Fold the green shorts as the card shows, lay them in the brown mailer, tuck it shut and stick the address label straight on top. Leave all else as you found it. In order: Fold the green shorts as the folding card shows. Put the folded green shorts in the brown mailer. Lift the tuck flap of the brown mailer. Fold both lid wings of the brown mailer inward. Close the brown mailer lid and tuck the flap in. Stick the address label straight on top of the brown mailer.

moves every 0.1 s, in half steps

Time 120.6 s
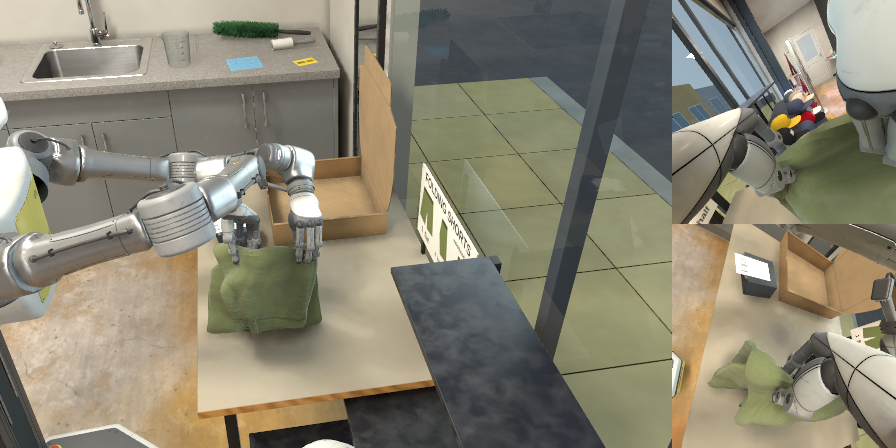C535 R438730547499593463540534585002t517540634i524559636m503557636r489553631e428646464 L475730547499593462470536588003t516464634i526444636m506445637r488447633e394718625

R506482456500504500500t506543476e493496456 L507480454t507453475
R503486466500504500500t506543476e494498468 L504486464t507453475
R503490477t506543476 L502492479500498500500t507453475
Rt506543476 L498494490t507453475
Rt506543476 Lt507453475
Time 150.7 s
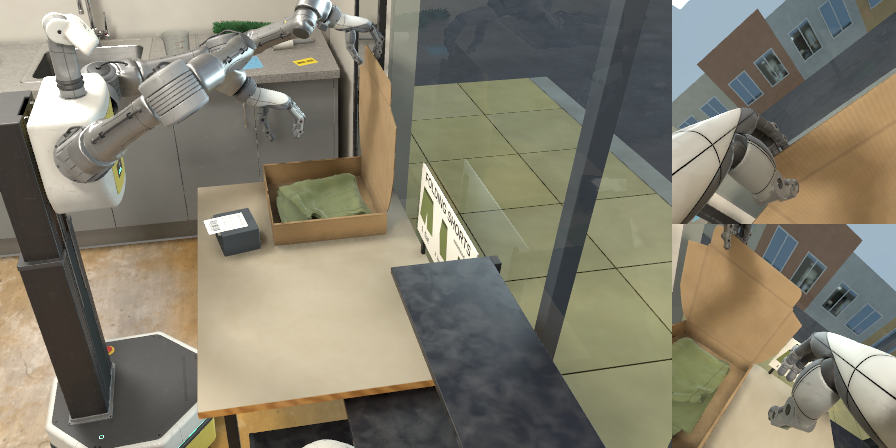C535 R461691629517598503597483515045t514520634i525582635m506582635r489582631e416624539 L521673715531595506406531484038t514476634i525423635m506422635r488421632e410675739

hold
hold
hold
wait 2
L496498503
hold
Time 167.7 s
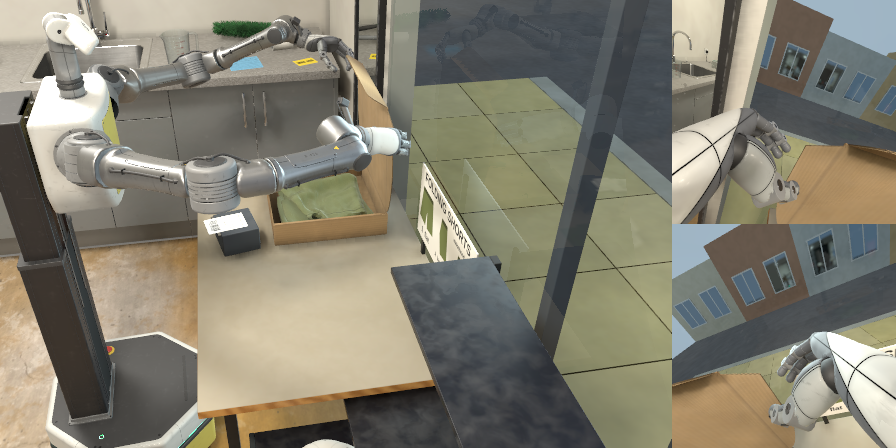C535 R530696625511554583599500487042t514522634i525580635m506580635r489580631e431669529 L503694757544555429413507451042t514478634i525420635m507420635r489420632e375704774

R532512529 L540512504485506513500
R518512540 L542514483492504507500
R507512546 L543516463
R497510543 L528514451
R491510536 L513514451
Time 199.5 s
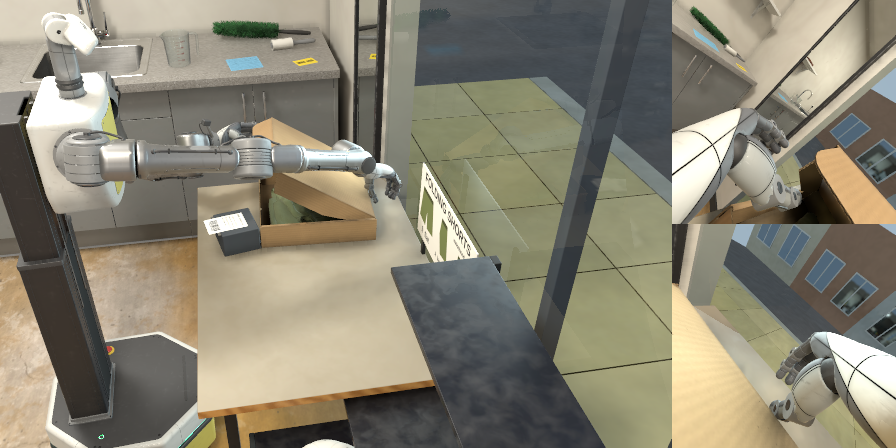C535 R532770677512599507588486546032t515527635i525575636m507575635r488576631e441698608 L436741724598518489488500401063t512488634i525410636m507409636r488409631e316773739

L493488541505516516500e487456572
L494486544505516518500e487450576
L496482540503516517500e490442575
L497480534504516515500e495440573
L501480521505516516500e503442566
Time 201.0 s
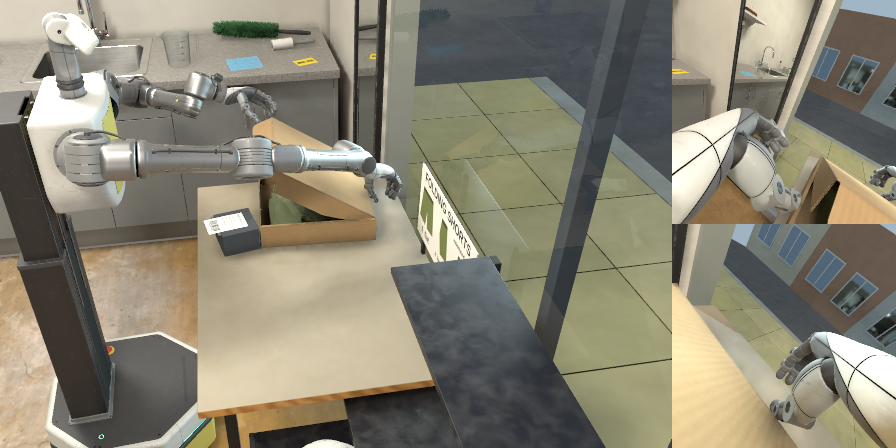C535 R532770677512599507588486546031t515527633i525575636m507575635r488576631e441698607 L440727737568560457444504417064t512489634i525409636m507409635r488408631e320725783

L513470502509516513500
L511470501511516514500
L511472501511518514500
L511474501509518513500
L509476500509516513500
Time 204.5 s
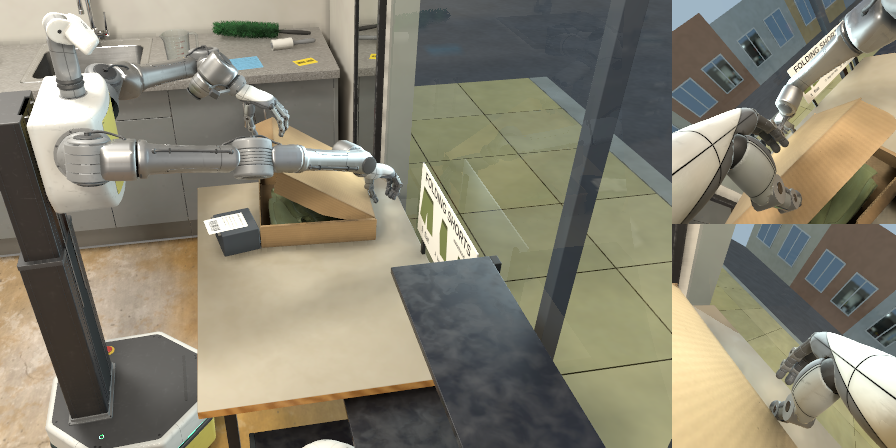C535 R532770677512599507588486546032t515527634i525575636m507575635r488576631e441698607 L446716678516599498402516513064t512489634i525409636m507409635r488408631e389695765

L494516439498502490500
L494516448499500493500
L497512461500500496500
L498508472499500497500
L496504485499500497500
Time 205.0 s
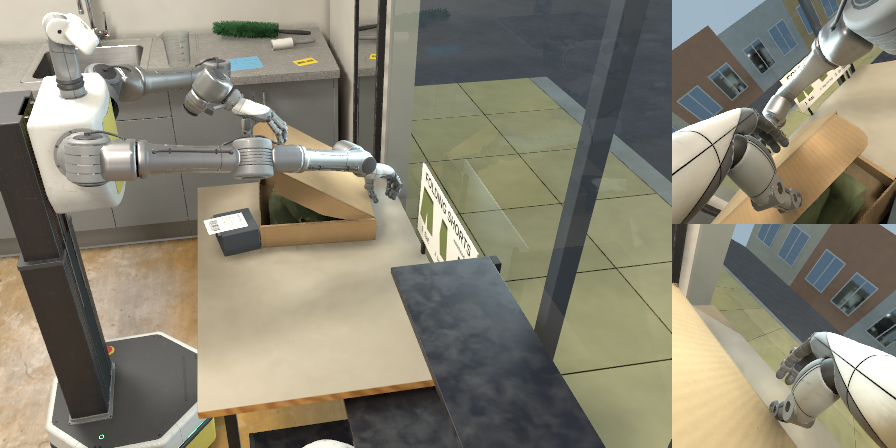C535 R532770677512599507588486546032t515527634i525575636m507575635r488576631e441698607 L446720666522598497403522513064t512489634i525409636m507409635r488408631e397701755

L496500494
hold
hold
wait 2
L500500500
hold
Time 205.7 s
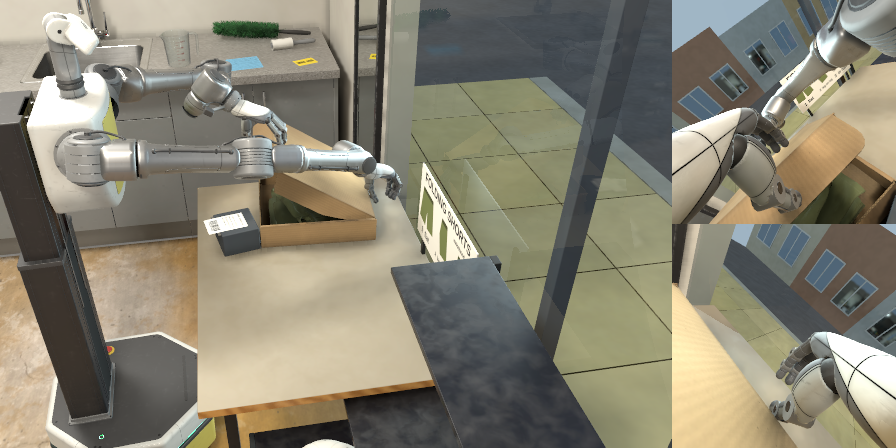C535 R532770677512599507588486546032t515527634i525575636m507575635r488576631e441698607 L446720665523597497404523513064t512489634i525409636m507409635r488408631e397701755

hold
hold
L504504497
L505508498
L504516497
L497520496e495510506
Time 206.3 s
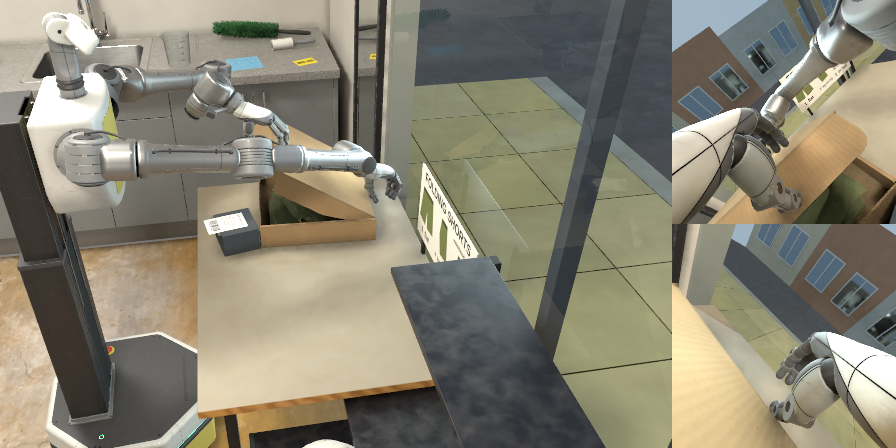C535 R532770677512599507588486546032t515527634i525575636m507575635r488576631e441698607 L447722665523597497404523513064t512489634i525409636m507409635r488408631e397703755

L492524498501500498500
L487524498500500496500
L486526497t500501499
L486528497499500497500
L488526497500500496500
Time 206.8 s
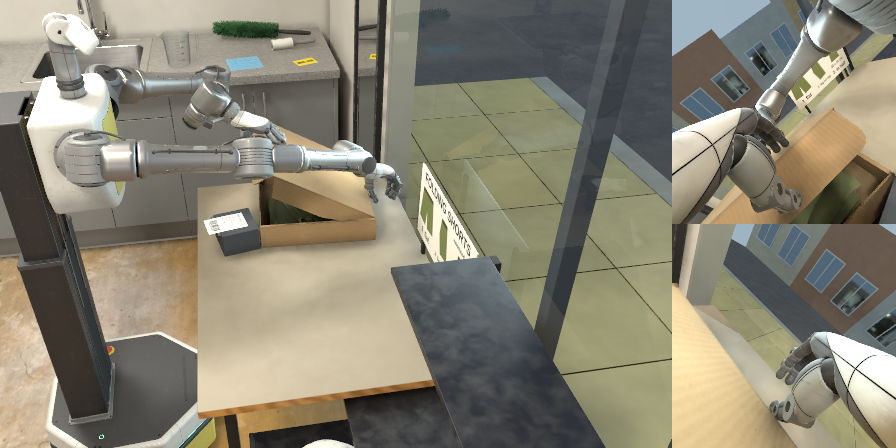C535 R532770677512599507588486546032t515527634i525575636m507575635r488576631e441698607 L445729665525597496404525513065t512490634i525409636m507409635r488408631e395708755

L490524497499500493500
L492522498500500491500
L491522500498500490500
L492520498498500490500
L492520498498500490500t500499501
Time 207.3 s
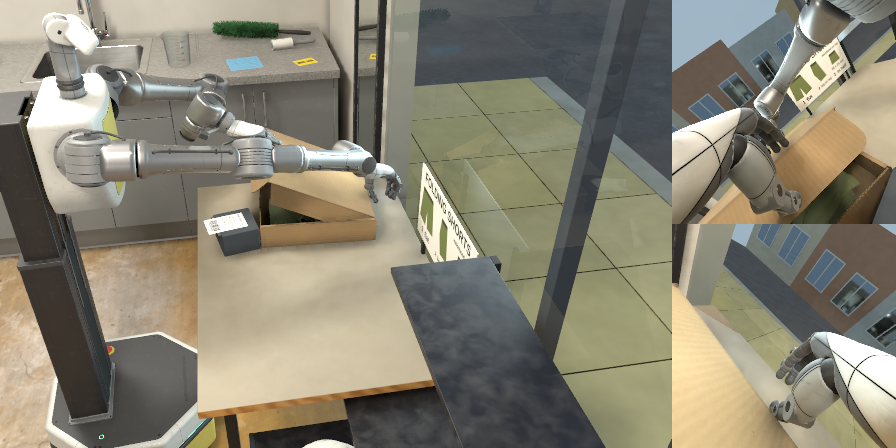C535 R532770677512599507588486546032t515527634i525575636m507575635r488576631e441698607 L443735665532595496406532513066t512491633i525409636m507409635r488408631e391716756

L494520499498500490500
L496524500498500490500
L498526499499500488500
L498526499499500488500t500498500e479524506
L498524499498500490500
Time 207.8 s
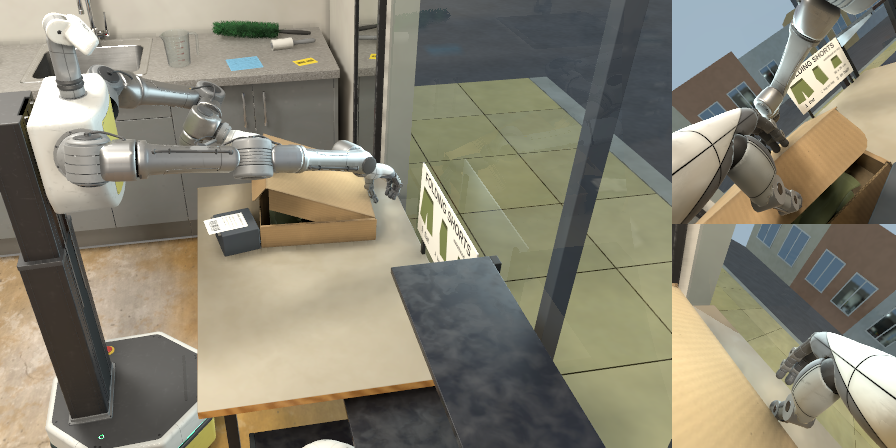C535 R532770677512599507588486546032t515527634i525575636m507575635r488576631e441698607 L442741665541591494410541513066t512491634i525409636m507409635r488408631e387723757

L498522499499500493500t500499500
L498518499501500494500t500495500i500503500m500501500
L500512500500500496500t500492500i500504500m500502500
Lt500493500r500506500
Lt500492500i500504500m500502500r500507500
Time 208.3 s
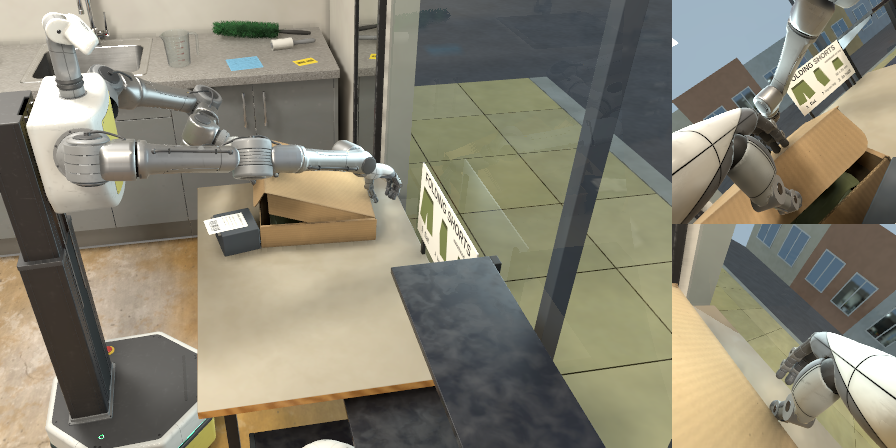C535 R532770677512599507588486546032t515527634i525575636m507575635r488576631e441698608 L442744665545589494411545512064t512490634i525410636m507410635r488409631e384727757

L501502498t500493500m500502500
Lt500495500i499503500r500503500
Lt500496500i499502500m500501500
Lt500497500i500501500
Rt500499501 Lt500498500m500499500
Li500500499
L500504500501500498500
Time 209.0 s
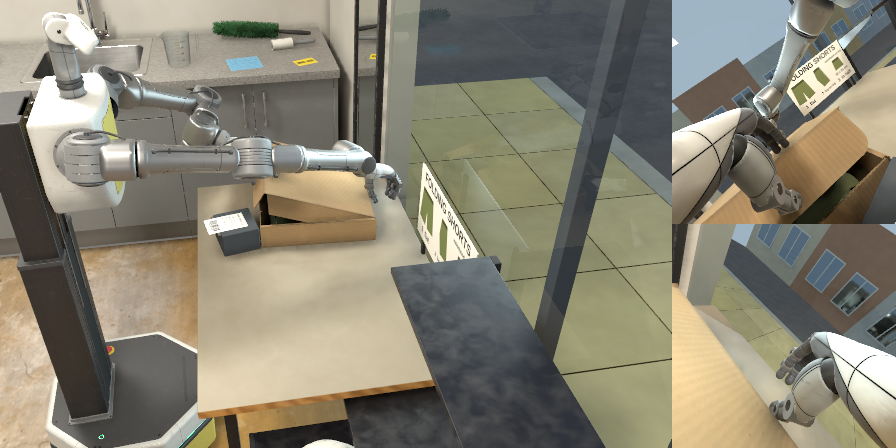C535 R532770677512599507588486546032t515526635i525575636m507575635r488576631e441698608 L442745665545589494412545512065t512491634i525410635m507410635r489415631e384727757

L503508499499500497500t500498500
L504512500499500497500i500500501
Rt500500499 L504514500500500496500t500498500
L506514501
L507514499500500496500
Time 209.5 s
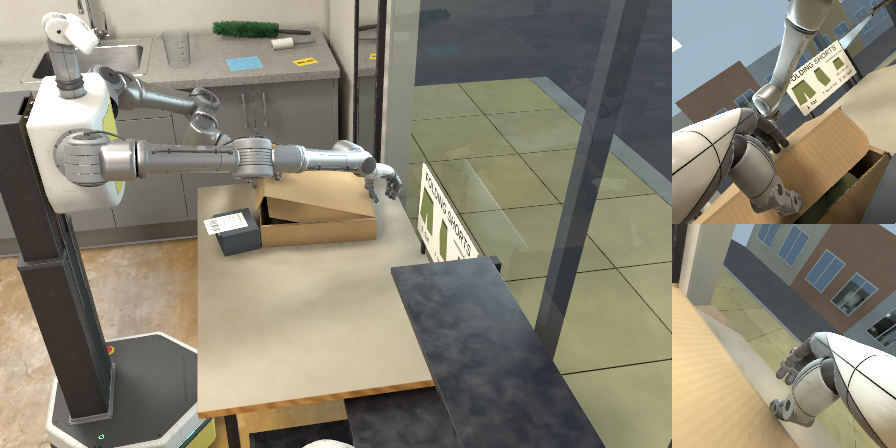C535 R532770677512599507588486546030t515528634i525575636m507575635r488576631e441698608 L444748665547588494413547512066t511493634i525410636m507410635r489415631e382729757

L507512499t501496500
Rt500497500 L509512500t501494500i500501500m500501500
L511510501t501492500i500502500
L511510501500500500500
Rt499496501 L511508501e504492502
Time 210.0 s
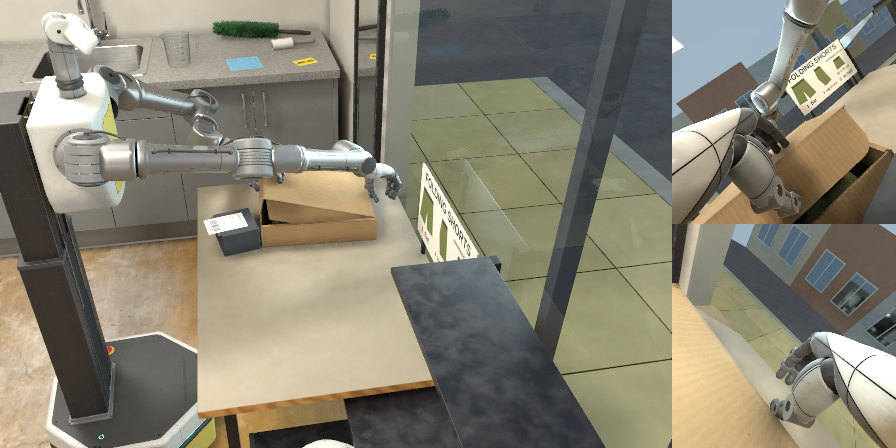C535 R532770677512599507588486546030t515529633i525575636m507575635r488576631e441698608 L445750665548588493413548512067t511493634i525411636m507410635r489415631e381731757

Rt499495501 L511508501501500503500t501493500i499500500
Rt499494501 L509506500t501494500
L507504499t501494500i500499500
Rt499494501 L504502500
Lt502491500i500501500
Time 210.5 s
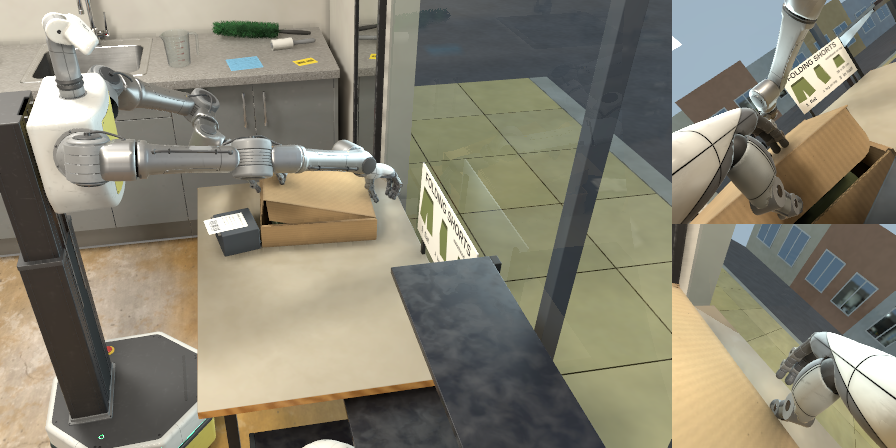C535 R532770677512599507588486546031t515528634i525575636m507575635r488576631e441698608 L447751665547588493413547512069t511495634i525410636m507410635r489415631e381730757

Rt499494501 Lt502489501
Rt499494500 Li500502500
L504502500
Rt499494500 L509504500t502489500
L511504501t502488500m500502500
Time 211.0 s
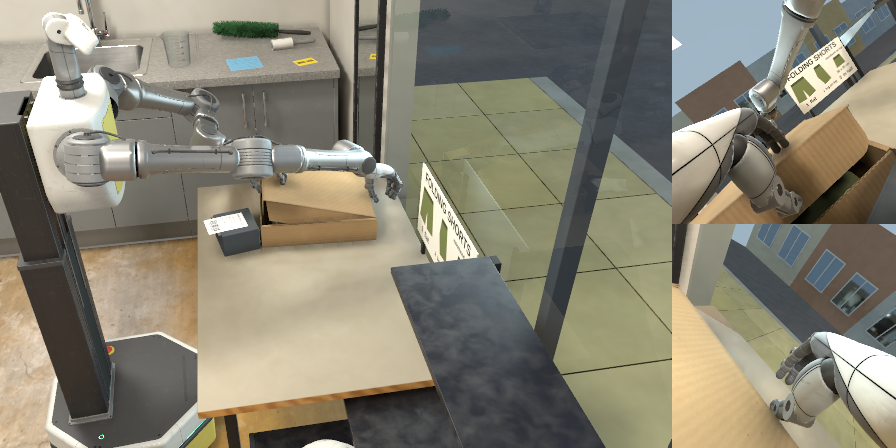C535 R532770677512599507588486546031t515528634i525575636m507575635r488576631e441698608 L447752666547588493413548512067t511494634i525411635m507410635r489415631e381730757

Rt499493501 L511506501
L511506501t502489500
Rt499492501 L513506500
hold
L507504499t502491500
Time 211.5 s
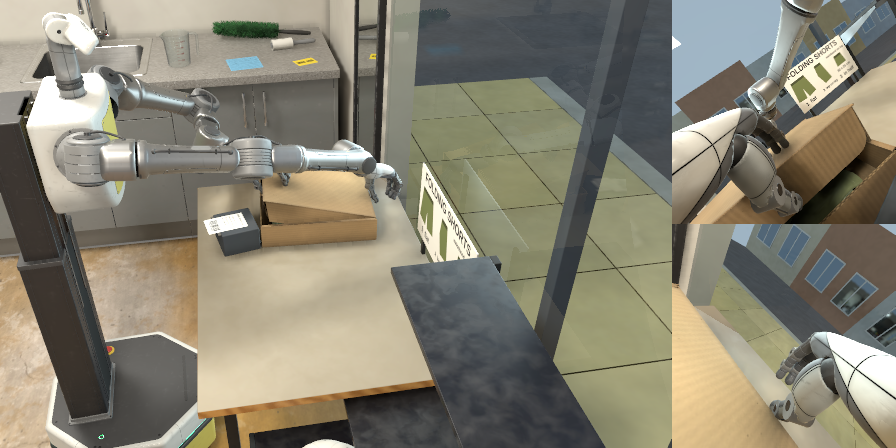C535 R532770677512599507588486546032t515527634i525575636m507575635r488576631e441698608 L449753666547588493413548512065t511493634i525412635m507411635r489415631e381730757

Rt499493500 Lt502493500i500499500m499500500
Lt502494500
Lt502495500
Rt499492500 L503502499t502495500i500499500
L500504500t502495500
L498508499t501495500
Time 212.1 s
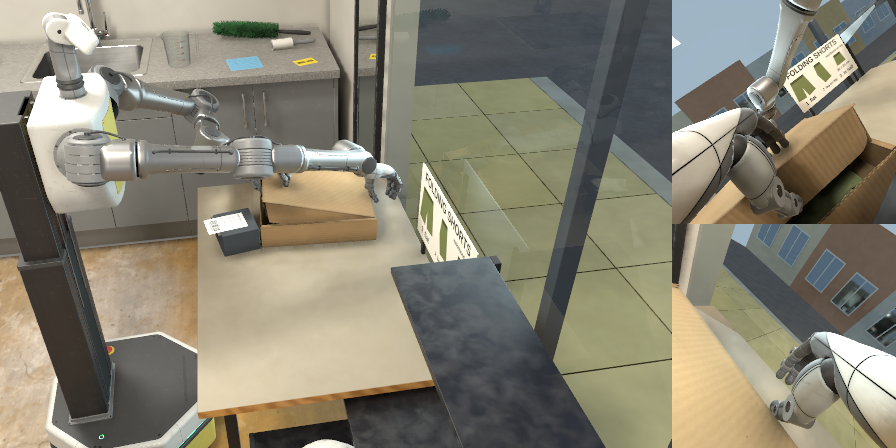C535 R532770677512599507588486546032t515527634i525575636m507575635r488576631e441698608 L449753666547588493413547512068t511494633i525410635m506410635r489415631e381730757

L498510499
L499512497
Rt499493501 L499512497t502492501i500501500m501501500
L498512499502500501500t502491501
Rt499494501 L498514499t502489500i500502500
